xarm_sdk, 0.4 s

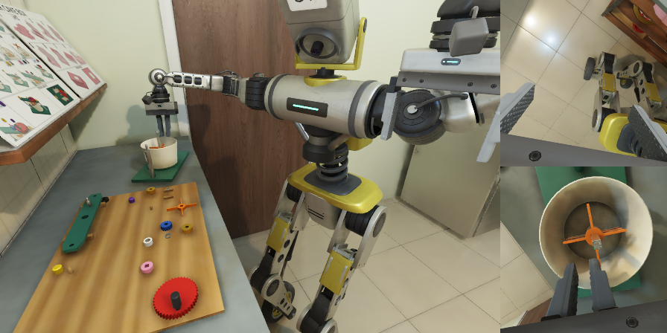R 235 -572 134, 10 11 -99, 74 -68 0, 15. L 195 281 309, 0 0 -100, 0 -100 0, 110. Base. Camera 613 359 441, -59 -67 -44, -74 67 -3
right.set_servo_cartesian([235.3, -571.6, 134.3, -180.0, -8.6, 47.4])
right.set_gripper_position(115)
left.set_servo_cartesian([195.0, 280.9, 309.1, 180.0, 0.0, 0.0])
left.set_gripper_position(850)
base.move(0.0, 0.0, 0.0)

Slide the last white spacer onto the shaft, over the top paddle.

right.set_servo_cartesian([241.1, -500.9, 139.0, -179.7, -10.7, 50.2])
right.set_gripper_position(238)
left.set_servo_cartesian([194.9, 280.9, 309.2, 180.0, 0.0, 0.0])
